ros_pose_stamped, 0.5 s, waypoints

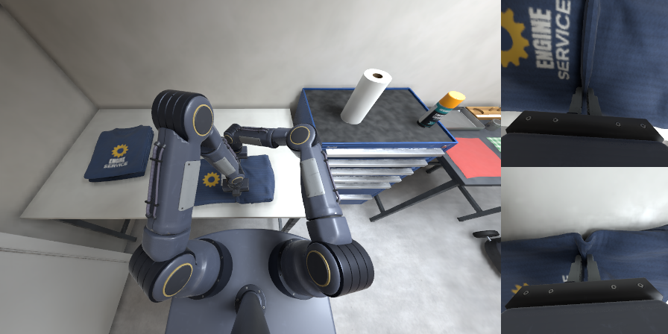R 541 72 837, -3 0 -100, 4 -100 0, 9. L 374 63 837, 7 0 -100, 4 -100 0, 9. Base. Head 0 57. Camera 42 0 1587, 54 0 -84, 0 -100 0
right_pose: {position: {x: 0.5413, y: 0.0715, z: 0.8369}, orientation: {x: -1.000, y: -0.020, z: 0.017, w: 0.000}}
right_gripper: {position: 0.0093}
left_pose: {position: {x: 0.3740, y: 0.0631, z: 0.8368}, orientation: {x: -0.999, y: -0.020, z: -0.035, w: 0.001}}
left_gripper: {position: 0.0089}
base: {forward: 0.0000, left: 0.0000, turn_left: 0.000}
head: {pan: 0.000, tilt: 0.999}

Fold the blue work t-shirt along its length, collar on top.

right_pose: {position: {x: 0.5405, y: 0.0707, z: 0.8382}, orientation: {x: -1.000, y: -0.020, z: 0.017, w: -0.002}}
right_gripper: {position: 0.0043}
left_pose: {position: {x: 0.3742, y: 0.0631, z: 0.8381}, orientation: {x: -0.999, y: -0.024, z: -0.034, w: -0.001}}
left_gripper: {position: 0.0079}
